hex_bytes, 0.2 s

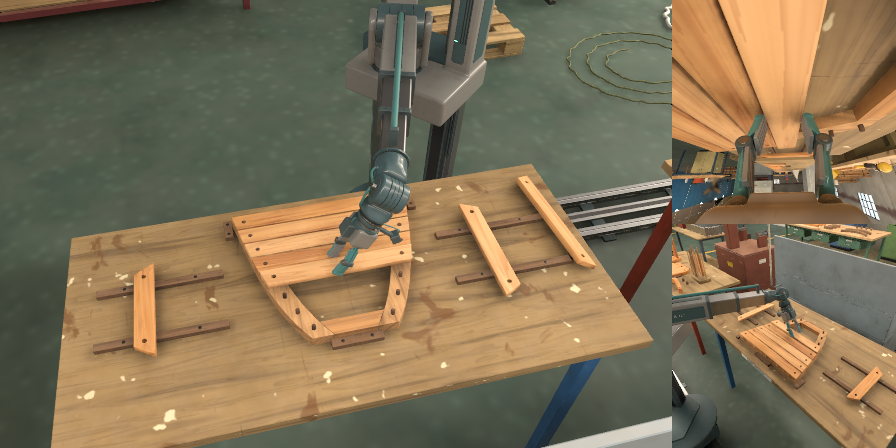R 0 1092 908, -50 86 -12, 22 0 -98, 45. Base. Camera 1156, 0 73 69, 100 0 0

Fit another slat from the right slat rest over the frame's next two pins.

8077FE813800800800A0D800800800
